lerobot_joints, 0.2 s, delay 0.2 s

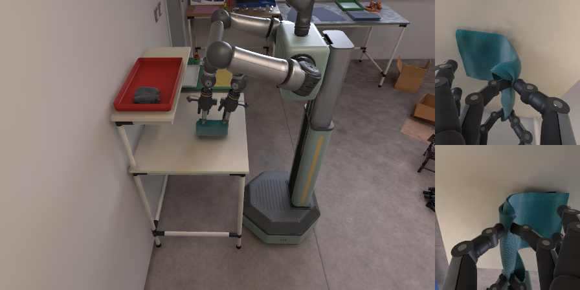R joints 106 2 -115 97 -62 4 -90, 501 56 144, 15 5 -99, 9 -100 -4, 2, tips 0 -12 143, 23 77 145, 0 8 146, -23 77 145. L joints 112 10 -121 134 -61 -19 121, 393 47 142, 31 -6 -95, -5 100 -7, 1, tips 0 17 142, 23 -78 145, 0 -1 146, -23 -79 145. Torso joints 768. Base. Camera 366 1243 1039, 4 -74 -67, -100 -3 -2
{"right_j1.pos": 105.5, "right_j2.pos": 1.6, "right_j3.pos": -114.7, "right_j4.pos": 96.8, "right_j5.pos": -62.1, "right_j6.pos": 3.6, "right_j7.pos": -90.2, "right_grip.pos": 2, "right_thumb_x.pos": 0.0, "right_thumb_y.pos": -11.8, "right_thumb_z.pos": 143.3, "right_index_x.pos": 23.0, "right_index_y.pos": 77.3, "right_index_z.pos": 145.0, "right_middle_x.pos": 0.0, "right_middle_y.pos": 7.9, "right_middle_z.pos": 146.0, "right_ring_x.pos": -23.0, "right_ring_y.pos": 77.4, "right_ring_z.pos": 145.1, "left_j1.pos": 112.5, "left_j2.pos": 10.3, "left_j3.pos": -121.0, "left_j4.pos": 134.0, "left_j5.pos": -61.3, "left_j6.pos": -18.6, "left_j7.pos": 121.5, "left_grip.pos": 1, "left_thumb_x.pos": 0.0, "left_thumb_y.pos": 17.1, "left_thumb_z.pos": 142.2, "left_index_x.pos": 23.0, "left_index_y.pos": -77.9, "left_index_z.pos": 145.1, "left_middle_x.pos": 0.0, "left_middle_y.pos": -1.4, "left_middle_z.pos": 146.1, "left_ring_x.pos": -23.0, "left_ring_y.pos": -78.9, "left_ring_z.pos": 145.0, "t1.pos": 768.0, "forward.pos": 0.0, "left.pos": 0.0, "turn_left.pos": 0.0}

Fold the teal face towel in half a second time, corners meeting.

{"right_j1.pos": 98.6, "right_j2.pos": -9.0, "right_j3.pos": -117.4, "right_j4.pos": 84.4, "right_j5.pos": -60.1, "right_j6.pos": 1.9, "right_j7.pos": -90.4, "right_grip.pos": 0, "right_thumb_x.pos": 0.0, "right_thumb_y.pos": 9.8, "right_thumb_z.pos": 131.9, "right_index_x.pos": 23.0, "right_index_y.pos": 77.5, "right_index_z.pos": 145.6, "right_middle_x.pos": 0.0, "right_middle_y.pos": -25.9, "right_middle_z.pos": 123.9, "right_ring_x.pos": -23.0, "right_ring_y.pos": 77.4, "right_ring_z.pos": 145.0, "left_j1.pos": 103.6, "left_j2.pos": 20.3, "left_j3.pos": -127.8, "left_j4.pos": 134.2, "left_j5.pos": -58.8, "left_j6.pos": -30.5, "left_j7.pos": 110.0, "left_grip.pos": 0, "left_thumb_x.pos": 0.0, "left_thumb_y.pos": -0.7, "left_thumb_z.pos": 134.9, "left_index_x.pos": 23.0, "left_index_y.pos": -77.6, "left_index_z.pos": 145.2, "left_middle_x.pos": 0.0, "left_middle_y.pos": 33.6, "left_middle_z.pos": 121.1, "left_ring_x.pos": -23.0, "left_ring_y.pos": -79.4, "left_ring_z.pos": 144.7, "t1.pos": 766.7, "forward.pos": -0.1, "left.pos": 0.1, "turn_left.pos": 0.0}
